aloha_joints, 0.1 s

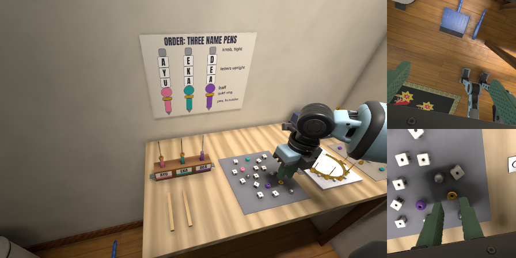R joints 129 78 -102 116 89 -85 43, 431 -407 51, 0 0 -100, -8 -100 0, 23. L joints -1 125 42 98 119 -89 30, 489 381 245, 0 0 -100, 0 -100 0, 110. Torso joints 329. Base. Head -18 36. Camera 222 -27 465, 77 -25 -59, -31 -95 0
[-0.015, 2.184, 0.738, 1.716, 2.076, -1.555, 0.525, 1.00, 2.254, 1.369, -1.774, 2.033, 1.557, -1.486, 0.747, 0.21, 0.329, 0.000, 0.000, 0.000, -0.315, 0.630]

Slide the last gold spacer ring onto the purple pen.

[-0.016, 2.184, 0.738, 1.715, 2.076, -1.555, 0.525, 1.00, 2.229, 1.364, -1.783, 2.026, 1.539, -1.458, 0.747, 0.21, 0.329, 0.000, 0.000, 0.000, -0.314, 0.630]
